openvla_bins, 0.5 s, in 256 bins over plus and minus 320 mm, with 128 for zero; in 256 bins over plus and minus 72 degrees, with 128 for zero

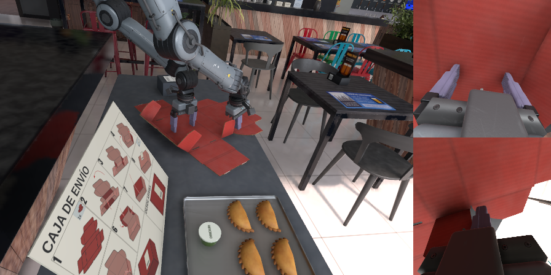R 134 -52 1071, 8 71 70, 74 -51 43, 0. L -101 -51 1060, -12 83 55, -74 29 -60, 89. Base. Camera 566, 12 -83 -55

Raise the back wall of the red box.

120 118 110 128 128 128 1 128 128 128 128 128 128 240 128 128 128
